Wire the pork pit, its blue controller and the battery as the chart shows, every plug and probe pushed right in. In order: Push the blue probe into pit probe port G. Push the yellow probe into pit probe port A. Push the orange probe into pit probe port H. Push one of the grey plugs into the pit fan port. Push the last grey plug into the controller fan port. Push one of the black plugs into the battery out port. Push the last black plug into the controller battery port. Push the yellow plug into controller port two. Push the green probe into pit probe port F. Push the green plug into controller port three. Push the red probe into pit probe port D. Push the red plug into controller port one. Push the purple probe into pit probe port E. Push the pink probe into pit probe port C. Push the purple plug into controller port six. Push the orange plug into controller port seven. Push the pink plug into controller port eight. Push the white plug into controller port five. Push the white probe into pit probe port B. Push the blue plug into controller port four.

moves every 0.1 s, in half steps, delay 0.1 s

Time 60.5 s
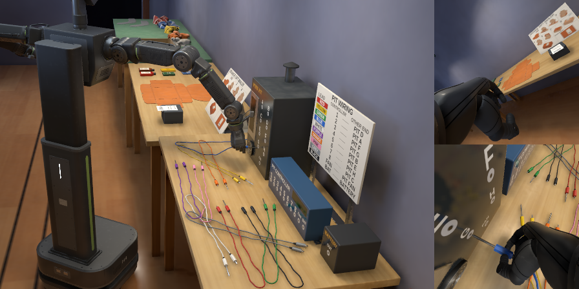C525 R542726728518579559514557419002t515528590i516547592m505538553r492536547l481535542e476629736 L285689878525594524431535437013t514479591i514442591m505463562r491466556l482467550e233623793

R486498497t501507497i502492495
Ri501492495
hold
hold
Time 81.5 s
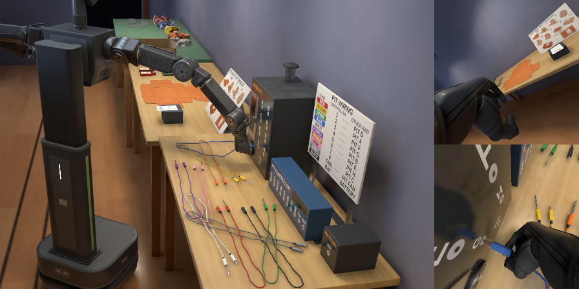C525 R549729731528563573514573433000t509541588i517538590m505539551r491536547l482535543e476641738 L285689878525594524431535437013t514479591i514442591m505463562r491466556l482467550e233623793

R513496499455502492500
R513496502452500490500
R515494502452498487500
R514494501452500487500
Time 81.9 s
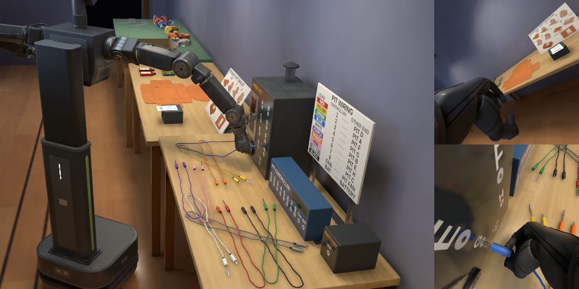C525 R550730729530578555515553417000t509542588i517536589m506538551r491536547l482535543e476635737 L285689878525594524431535437013t514479591i514442591m505463562r491466556l482467550e233623793

R514494503469500491500i503489490
R510494505496500498500
R510496508524500504500r500501500
R511496507540500508500
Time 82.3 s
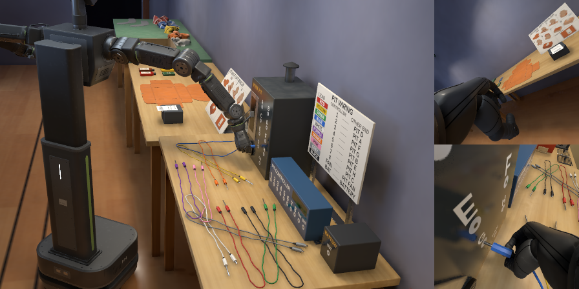C525 R550730729533584544517541410000t509542588i517536589m506538551r491536547l482535543e476634737 L285689878525594524431535437013t514479591i514442591m505463562r491466556l482467550e233623793

R511496507547500509500
R512494509549500508500
R512492509541500506500
R512492509527500502500
